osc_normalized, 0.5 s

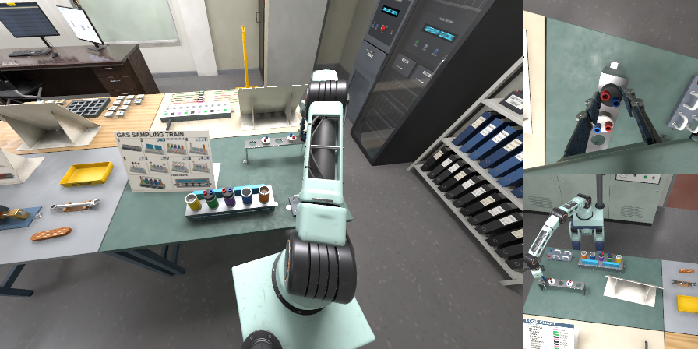R 630 -309 154, 0 0 -100, -94 -35 0, 44. Base. Head -16 52. Camera -8 114 754, 59 -17 -79, -28 -96 0

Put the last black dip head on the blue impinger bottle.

[0.004, -0.001, 0.560, 0.000, 0.000, 0.000, 0.57, 0.000, 0.000, 0.000, 0.000, 0.000]
